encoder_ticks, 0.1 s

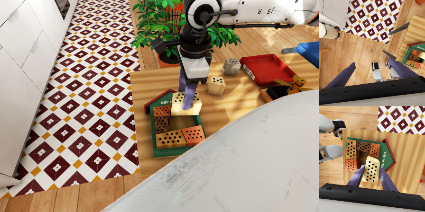R joints 104 70 -102 125 -85 88 -7, 359 -291 891, -1 0 -100, 89 -47 -1, 55. L joints 127 30 -100 83 -60 103 -127, 461 158 1112, 0 0 -100, 0 -100 0, 128. Torso joints 306. Base. Head -34 52. Camera 132 -42 1268, 51 -34 -79, -56 -83 0
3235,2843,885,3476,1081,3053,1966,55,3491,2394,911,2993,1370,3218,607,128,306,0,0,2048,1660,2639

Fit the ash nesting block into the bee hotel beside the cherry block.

3207,2840,874,3476,1052,3028,1969,45,3491,2394,911,2994,1370,3218,607,128,306,0,0,2048,1661,2639
